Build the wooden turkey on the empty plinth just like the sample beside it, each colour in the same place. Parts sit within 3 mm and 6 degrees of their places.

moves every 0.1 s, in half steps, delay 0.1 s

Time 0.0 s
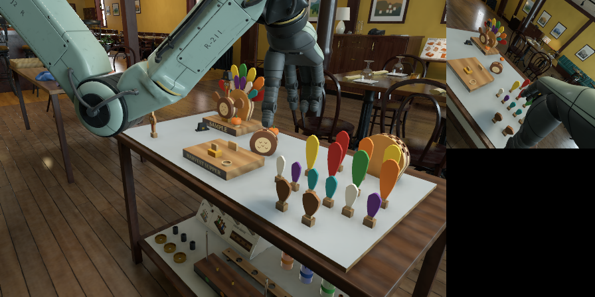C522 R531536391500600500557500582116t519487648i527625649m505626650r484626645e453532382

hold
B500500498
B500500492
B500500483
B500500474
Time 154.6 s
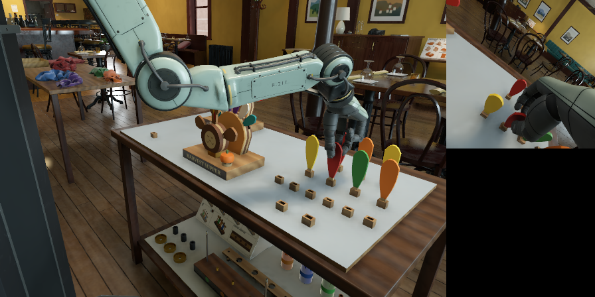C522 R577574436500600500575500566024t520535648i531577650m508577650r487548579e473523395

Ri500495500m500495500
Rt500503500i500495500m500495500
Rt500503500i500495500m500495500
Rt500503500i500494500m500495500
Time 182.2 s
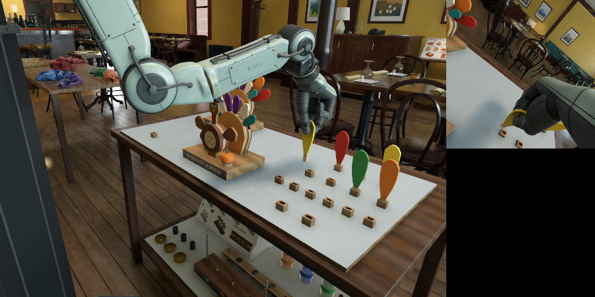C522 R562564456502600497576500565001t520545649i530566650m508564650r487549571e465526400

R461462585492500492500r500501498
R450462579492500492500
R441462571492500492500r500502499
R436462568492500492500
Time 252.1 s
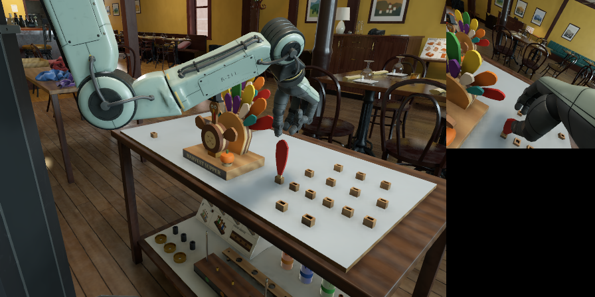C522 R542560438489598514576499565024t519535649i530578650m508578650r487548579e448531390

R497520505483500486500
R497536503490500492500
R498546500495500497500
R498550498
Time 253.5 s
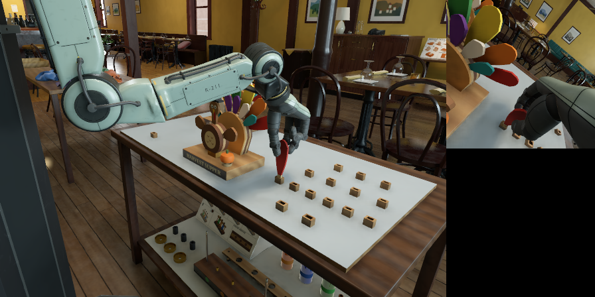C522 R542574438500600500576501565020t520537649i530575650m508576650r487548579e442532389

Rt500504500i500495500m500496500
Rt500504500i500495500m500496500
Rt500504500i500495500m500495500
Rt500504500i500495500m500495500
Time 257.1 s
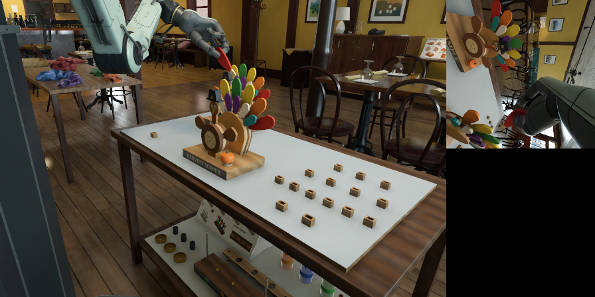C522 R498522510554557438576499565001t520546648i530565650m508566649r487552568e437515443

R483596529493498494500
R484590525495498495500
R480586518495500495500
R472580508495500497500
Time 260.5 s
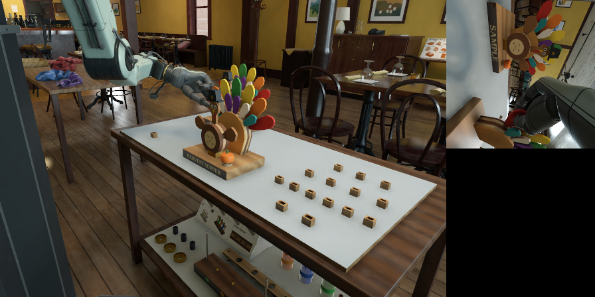C522 R491561507559546434576496565001t519546648i530565650m508566650r487552567e433518439

Ri500501500
Rt500500499i500501500m500501500
Rt500499500i500502500m500502500
R500498502t500494500i500507500m501506500r500499502
R494494507t500491500i500509500m501509500r500498506
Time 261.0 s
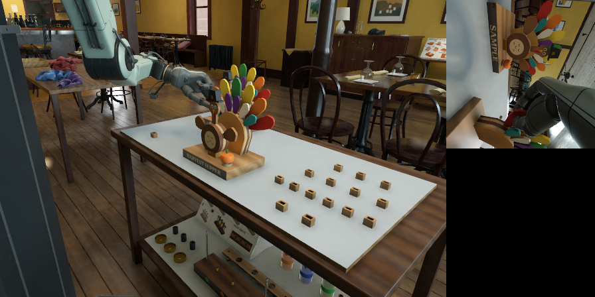C522 R491561507559546434576496565006t519543648i530568650m507568650r487552567e433518439

R486490515i500508500r500497508
R475480529r500498508
R467470540r500499506
R465456539r500500504
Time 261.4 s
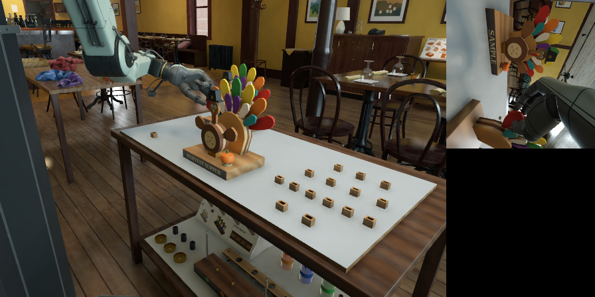C522 R488559511559546434576496565023t519535648i530577650m508577650r487548575e432516442

R470440534
R481422522
R492414510
R500432502
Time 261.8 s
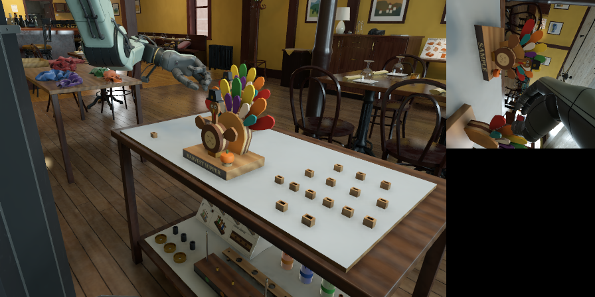C522 R482545518559546434576496565024t519535648i530578650m508577650r487548579e429511449

R500456498
R500480498
R500494500
hold
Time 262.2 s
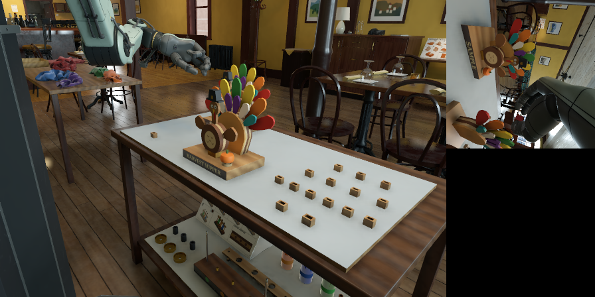C522 R481535519559547434576496565024t519535648i530578650m508577650r487548579e429511449

hold
R506502493503500503500
R513504487508500508500
R522510476515502516500
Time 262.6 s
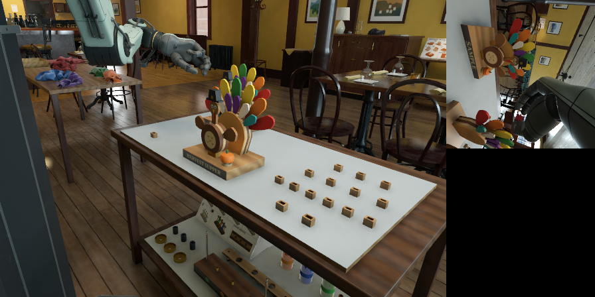C522 R482535518559548434576496565024t519535648i530578650m508577650r487548579e429511449

R529512470520502523500
R534516465523500526500
R533518462523500524500
R531526464517500516500
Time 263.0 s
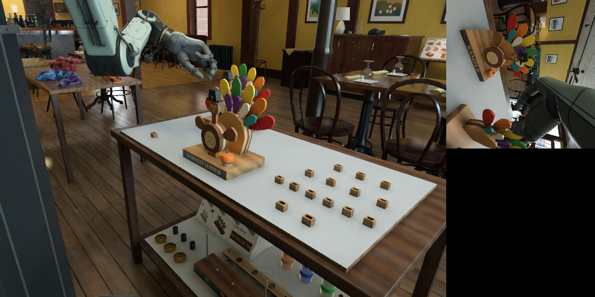C522 R487538512549565442577499564024t519535648i530578650m508577650r487548579e434517440

R530532466510500510500
R528538467
R525540471
R517532479
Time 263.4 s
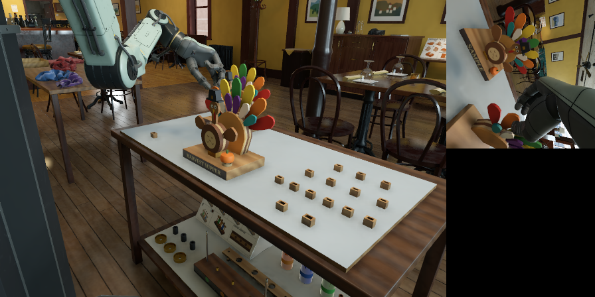C522 R494546505543574449577500564024t519535648i530578650m508577650r487548579e437523430

R511520486
hold
R500502498
hold
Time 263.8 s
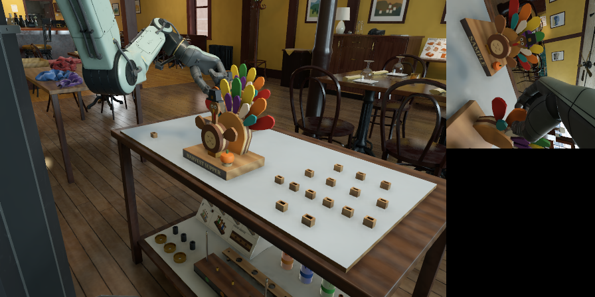C522 R497551501543574448577500564024t519535648i530578650m508577650r487548579e438524426

hold
R497500497
R495500495
R493500494
R493498494
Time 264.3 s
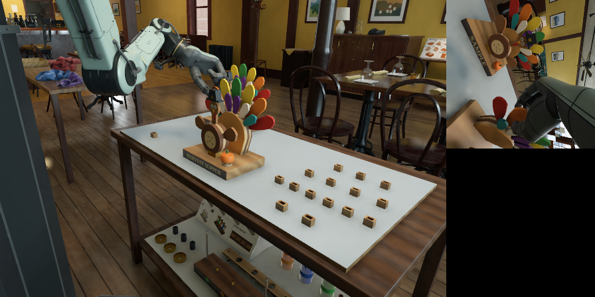C522 R496551501543574448577500564024t519535648i530578650m508577650r487548579e438524425

R493500494
R493500494
hold
hold
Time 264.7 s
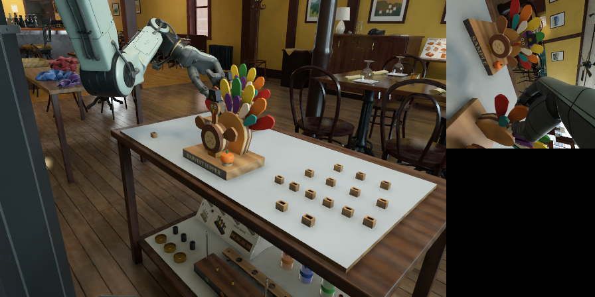C522 R494551500543574448577500564024t519535648i530578650m508577650r487548579e437525424

hold
R503498505
R504492511
R496480520
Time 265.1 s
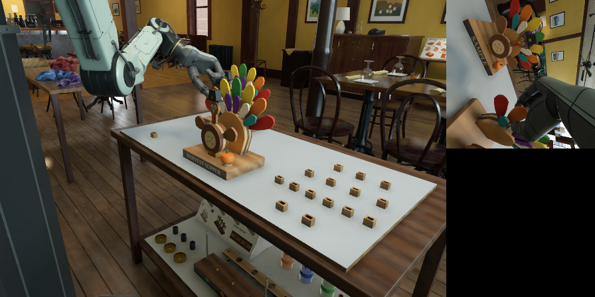C522 R495550500543574448577500564024t519535648i530578650m508577650r487548579e437525425

R486468526
R481456529
R479442530
R482428525
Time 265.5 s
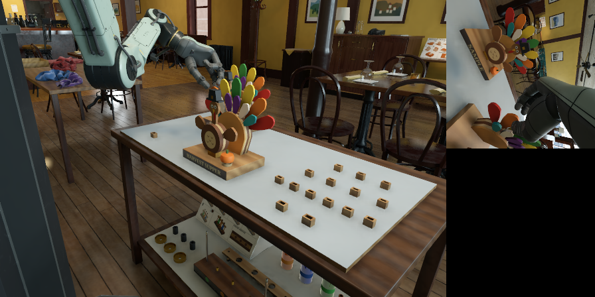C522 R492542506543574448577500564024t519535648i530578650m508577650r487548579e437522431

R486420515
R490430510
R492446507
R497470503
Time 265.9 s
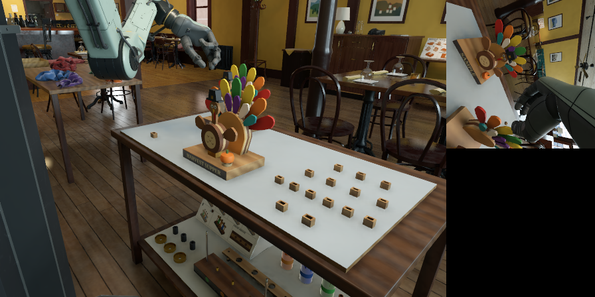C522 R489526510543574449577500564024t519535648i530578650m508577650r487548579e436518439

hold
hold
hold
hold
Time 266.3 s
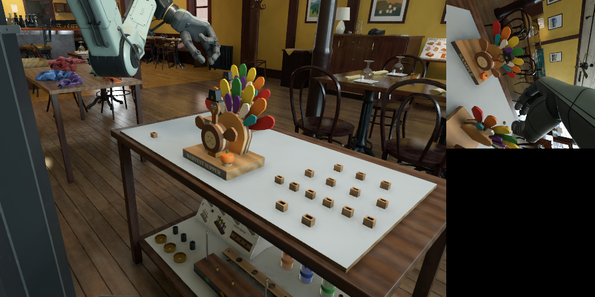C522 R488524510543574448577500564024t519535648i530578650m508577650r487548579e436517441

hold
hold
hold
hold
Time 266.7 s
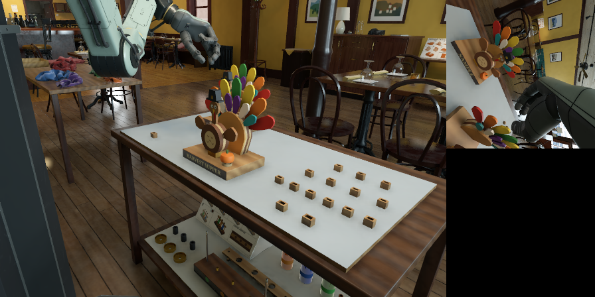C522 R488524510543574448577500564024t519535648i530578650m508577650r487548579e436517441

hold
hold
hold
hold
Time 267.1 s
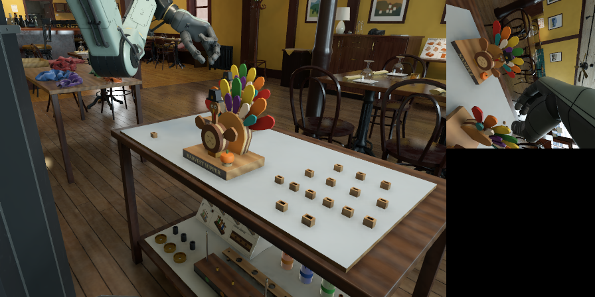C522 R488524510543574448577500564024t519535648i530578650m508577650r487548579e436517441

done
